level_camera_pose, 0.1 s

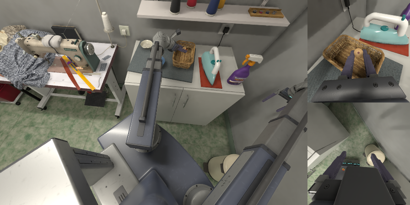R 748 680 339, 0 100 0, 64 0 -77, 80. L 215 576 726, 77 56 32, 38 0 -93, 25. Camera 710, 0 88 47, 100 0 0
R687670335500600500564500423080 L554644432577556532538500407025

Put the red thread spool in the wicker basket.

L554648431572563529538500407000
